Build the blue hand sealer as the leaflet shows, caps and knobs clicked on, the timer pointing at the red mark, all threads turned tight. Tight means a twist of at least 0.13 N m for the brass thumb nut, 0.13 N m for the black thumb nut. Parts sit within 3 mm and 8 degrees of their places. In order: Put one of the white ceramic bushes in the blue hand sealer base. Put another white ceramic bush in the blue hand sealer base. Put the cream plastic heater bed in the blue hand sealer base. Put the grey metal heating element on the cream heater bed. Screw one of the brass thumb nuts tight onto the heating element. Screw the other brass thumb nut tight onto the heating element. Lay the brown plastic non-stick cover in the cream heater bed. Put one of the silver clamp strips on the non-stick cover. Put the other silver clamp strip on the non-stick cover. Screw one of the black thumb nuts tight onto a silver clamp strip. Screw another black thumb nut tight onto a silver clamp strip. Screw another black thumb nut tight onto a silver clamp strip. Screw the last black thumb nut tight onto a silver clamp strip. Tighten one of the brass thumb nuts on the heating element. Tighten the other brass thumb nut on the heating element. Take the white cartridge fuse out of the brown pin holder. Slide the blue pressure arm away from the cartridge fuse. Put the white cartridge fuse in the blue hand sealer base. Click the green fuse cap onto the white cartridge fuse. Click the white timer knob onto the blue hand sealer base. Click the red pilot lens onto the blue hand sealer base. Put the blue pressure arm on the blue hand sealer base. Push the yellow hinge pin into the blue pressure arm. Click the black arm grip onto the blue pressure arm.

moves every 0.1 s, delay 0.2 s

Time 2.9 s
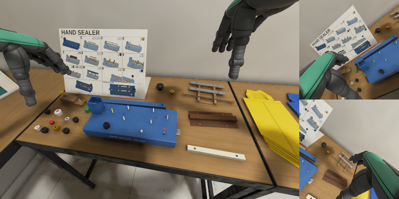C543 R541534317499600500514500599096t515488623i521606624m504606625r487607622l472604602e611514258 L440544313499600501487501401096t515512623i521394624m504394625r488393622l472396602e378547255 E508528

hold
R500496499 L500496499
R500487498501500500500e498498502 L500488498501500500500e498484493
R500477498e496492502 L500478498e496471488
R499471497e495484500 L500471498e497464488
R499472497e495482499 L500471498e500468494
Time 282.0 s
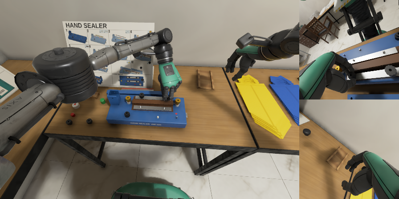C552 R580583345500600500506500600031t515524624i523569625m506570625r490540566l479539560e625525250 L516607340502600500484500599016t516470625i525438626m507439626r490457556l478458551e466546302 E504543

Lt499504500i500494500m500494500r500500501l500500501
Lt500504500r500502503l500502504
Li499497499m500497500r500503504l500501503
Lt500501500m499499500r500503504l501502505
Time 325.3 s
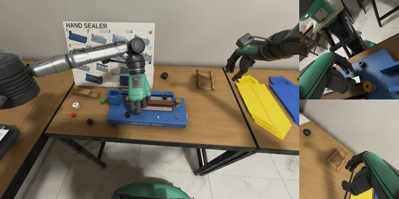C552 R580583346500600500506500600031t515524624i523569625m506570625r490540566l479539560e625525250 L489607326500600502489499599022t520474625i524436625m506437625r490460566l479461560e425548301 E504543

L518500514t489492498
L505500517t494492498e516496504
L489499515t499498500e502494501
L478499510t501500500
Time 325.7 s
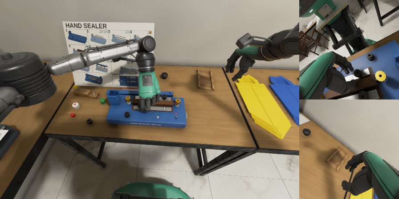C552 R580583346500600500506500600031t515524624i523569625m506570625r490540566l479539560e624525250 L495607330500600501489499599020t513470624i524436625m506436625r490460566l479461560e433548303 E504543

L472500501t502501501
L472501493i501511498
L480501487i500512498m501503499
L493501485t500503500i500501499m501504498
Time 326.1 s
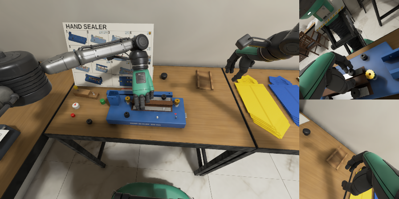C552 R580584346500600500506500600031t515524624i523569625m506570625r490540566l479539560e624525250 L487607331501600501489499599024t515471625i524434626m506429627r490460566l479461560e427548302 E504543

L509501493i500496500
L518500503m500498500
L515500506
hold
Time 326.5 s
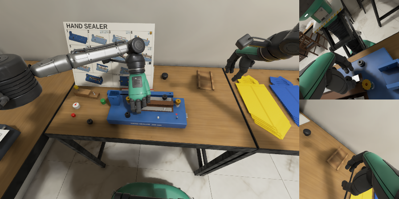C552 R580584346500600500506500600031t515524624i523569625m506570625r490540566l479539560e625525250 L489608328501600501489499599025t515473625i524433625m506433625r490460566l479461560e427549301 E504543

hold
hold
hold
L500500500500477500500e482500496
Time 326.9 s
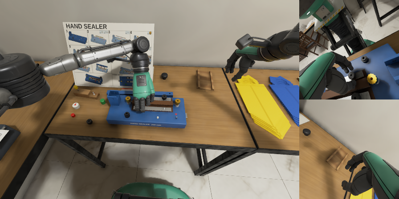C552 R580584346500600500506500600031t515524624i523569625m506570625r490540566l479539560e625525250 L490608329501600501489499599026t515473624i524433625m506433625r490460566l479461560e429549302 E504543

L500500499500454500500
L499500499500443500500
L499500499499443499500t501501500e452501477
L499500499499442499500
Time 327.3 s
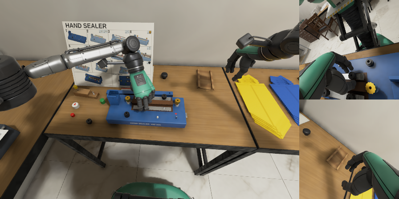C552 R580583345500600500506500600031t515524624i523569625m506570625r490540566l479539560e625525250 L490607329499600502442498582026t514474624i524433625m506433625r490460566l479461560e417549297 E504543

L499500499500443499500
L500500500500446499500e463492474
L500499500500449499500
L500499500500452499500
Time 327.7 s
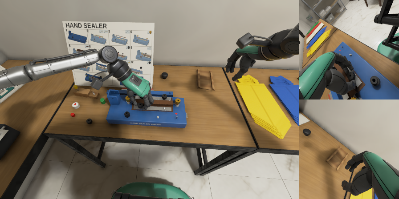C552 R580583346500600500506500600031t515524624i523569625m506570625r490540566l479539560e625525250 L490608329499600502401499516027t515474624i524433625m506433625r490460566l479461560e400547287 E504543

L500499499500455499500
L500499500501456500500
L500501501500455500500
L501501500500454500500
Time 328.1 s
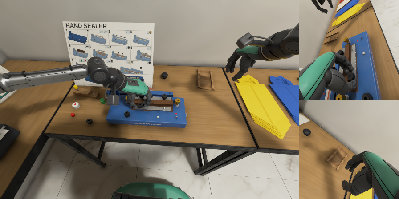C552 R580583346500600500506500600031t515524624i523569625m506570625r490540566l479539560e625525250 L489607329499600502412500452027t515474624i524433625m506433625r490460566l479461560e393545282 E504543

L500500500501451500500
L500500500501447500500m500499501
L500500501500444500500
L500500501500442500500
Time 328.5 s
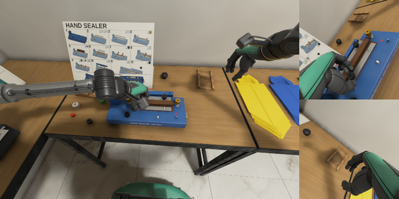C552 R580583346500600500506500600031t515524624i523569625m506570625r490540566l479539560e625525250 L490607329500600502463501407027t515474624i524433625m506433625r490460566l479461560e397550284 E504543

L501500501500442501500
L501500500500442501500e553520522
L501500499499445501500e551503522
L501500498499448501500e545472527
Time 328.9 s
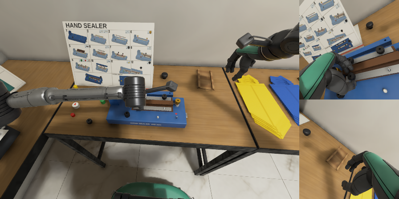C552 R580583346500600500506500600031t515524624i523569625m506570625r490540566l479539560e625525250 L490607329501600502542501409027t515474624i524433625m506432626r490460566l479461560e415560293 E504543

L500500499499450501500t500496500i500502501m500504500e543453527
L499500500499447502500t500495500i500504501m500506500e540455520
L499499499498454501500t500495500i500504501m500506500e533465512
L500500499499492501500t500495500i500505500m500501499e511471505
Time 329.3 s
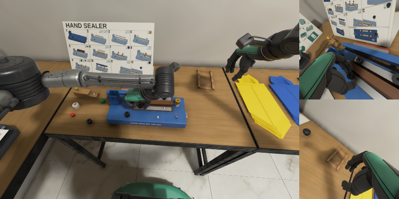C552 R580583346500600500506500600031t515524624i523569625m506570625r490540566l479539560e625525250 L491607329500600502592501461021t515471624i524436625m506435626r490460566l479461560e432546303 E504543

L499500500499531500500t500496500i500502500m500500499
L499500499499552500500t500496499i499504499m500505498r500500499e474478496
L499500499499556500500t501488495i498507497m500509497r500500497l500500498
L500500499499556500500t501480492i498510496m499512496l501500497e462480489
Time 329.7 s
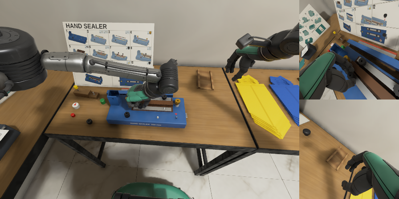C552 R580583346500600500506500600031t515524624i523569625m506570625r490540566l479539560e625525250 L491607329500600501581501442016t516469625i524439626m506436625r490460566l479461560e431536304 E504543

L500500499500556500500m499510496r500500497
L499500499500556500500t499480493r500500497l501499497e454485480
L499500499500557500500t498481493r500500497
L499500500500557500500t497481493r500500497l500500498e457489474
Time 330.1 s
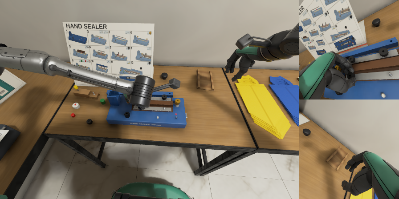C552 R580584346500600500506500600031t515524624i523569625m506570625r490540566l479539560e625525250 L490608329499600501516501401013t518467624i523440625m506439625r490460562l479461556e415529298 E504543

L499500500500555499500r500500497l500500498
L499500500500551499500e477486481
L499500500500548499500t496481493r500499498l500499498
L499500500500541499500
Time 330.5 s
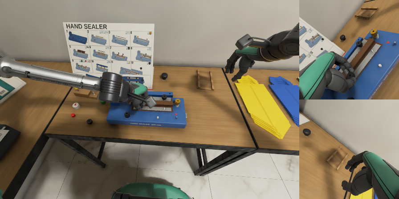C552 R580584346500600500506500600031t515524624i523569625m506570625r490540566l479539560e625525250 L490608329499600501443500418012t519467624i523440625m505439625r491460559l479460554e401524289 E504543

L499500500500533499500t493482493i499509497r499499498l500499498
L499500501500527500500e505491503
L500500501500525500500e497512501
L501500500500527500500t493482493i498510497r500498499l500499499e490532500
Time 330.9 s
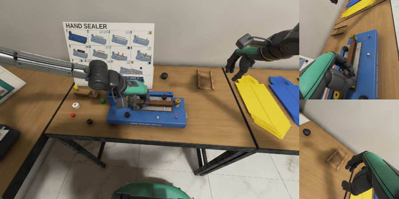C552 R580583346500600500506500600031t515524624i523569625m506570625r490540566l479539560e625525250 L489608329499600501409500459012t519467624i524439625m505440624r490459556l478459551e402516288 E504543

L501500499500533500500e490544500
L501500499500539500500t492482493m501507497e499546504
L501500499500544500500
L501500498500550500500t491482493
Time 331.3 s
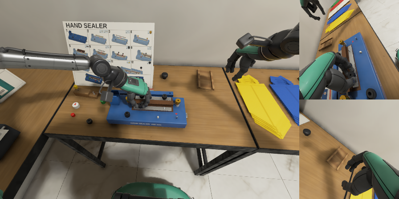C552 R580583346500600500506500600031t515524624i523569625m506570625r490540566l479539560e625525250 L490608329499600502400499505012t519467624i524438625m505441624r490457556l478458551e400532288 E504543

L501500497499555500500
L501500497499557500500e541510524
L501499497500557501500
L500499497500557501500t502482494i497513496m501505498e549500521
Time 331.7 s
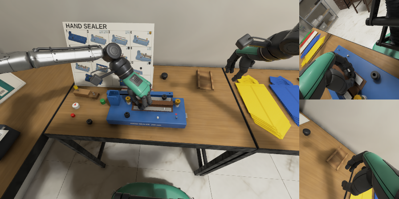C552 R580584346500600500506500600031t515524624i523569625m506570625r490540566l479539560e625525249 L490608329501600502424499565011t510466623i525438626m505442624r490457556l478458551e412539296 E504543

L498499497500547501500t506484495i497514495
L496499499500526502500t511485496i498512497m500504499
L495500500501509502500
Lt510489497m499504499
